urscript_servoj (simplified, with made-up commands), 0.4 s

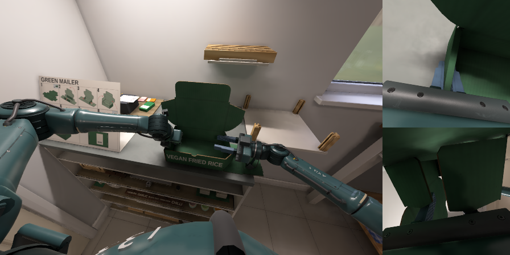R joints 46 40 -64 88 -32 38 -95, 497 -19 76, 16 98 -7, -99 16 -2, 46. L joints 86 47 -103 113 -130 66 -103, 512 185 25, 52 0 -86, 1 -100 0, 10. Torso joints 403. Base. Head 12 40. Camera 110 17 462, 76 16 -64, 20 -98 0
right: servoj([0.8025, 0.6909, -1.1189, 1.5432, -0.5586, 0.6620, -1.6588])
right: rq_move(149)
left: servoj([1.4957, 0.8266, -1.7990, 1.9636, -2.2696, 1.1569, -1.7952])
left: rq_move(232)
set_torso([0.403])
set_base([0.000, 0.000, 0.0000])
set_head([0.2029, 0.6920])

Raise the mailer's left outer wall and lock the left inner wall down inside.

right: servoj([0.8000, 0.6849, -1.1166, 1.5331, -0.5568, 0.6660, -1.6645])
left: servoj([1.4699, 0.8197, -1.8148, 1.9424, -2.2908, 1.1310, -1.7882])
left: rq_move(203)
set_torso([0.402])
set_base([0.000, 0.000, 0.0001])
